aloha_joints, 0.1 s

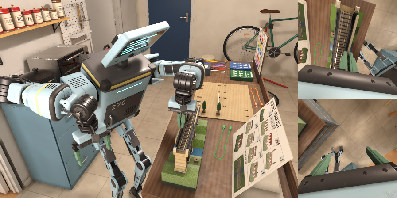R joints 8 122 26 116 119 -81 36, 411 -369 216, 0 0 -100, 0 -100 0, 110. L joints 131 8 -86 74 104 -99 6, 525 -1 222, -3 -2 -100, -88 -48 3, 5. Torso joints 408. Base. Camera 1030 -618 788, -66 57 -48, 67 74 -5
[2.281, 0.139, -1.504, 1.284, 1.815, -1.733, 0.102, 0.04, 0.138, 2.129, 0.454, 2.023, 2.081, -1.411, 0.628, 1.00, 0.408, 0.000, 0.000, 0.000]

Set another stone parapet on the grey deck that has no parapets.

[2.272, 0.140, -1.509, 1.290, 1.803, -1.721, 0.105, 0.00, 0.137, 2.129, 0.454, 2.022, 2.081, -1.411, 0.628, 1.00, 0.408, 0.000, 0.000, 0.000]
